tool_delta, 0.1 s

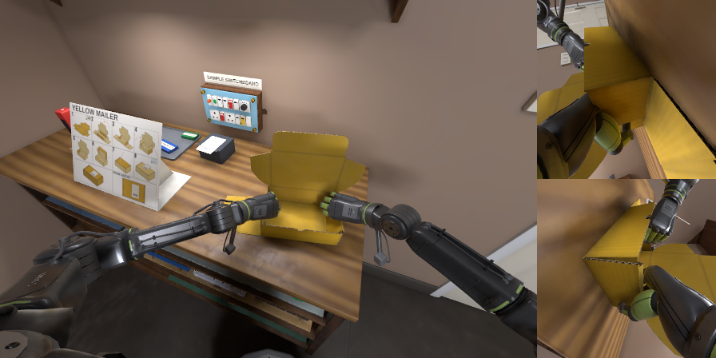R 222 545 430, 13 69 72, -98 -1 19, 23, tips 15 34 125, 21 74 125, 4 70 125, -13 65 121, -28 59 109. L 0 550 465, 10 50 86, -99 -1 11, 0, tips 17 -36 105, 20 -50 108, 6 -45 62, -10 -43 56, -22 -42 51. Base. Head 12 43. Camera 587, 0 69 73, 100 0 0

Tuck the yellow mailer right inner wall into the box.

R500499501500500500497t500504500i500501500m500499500r500501500l500495500 L505502505500498500500t501488494i501511493m500500501r500501500l501501501 B500500500
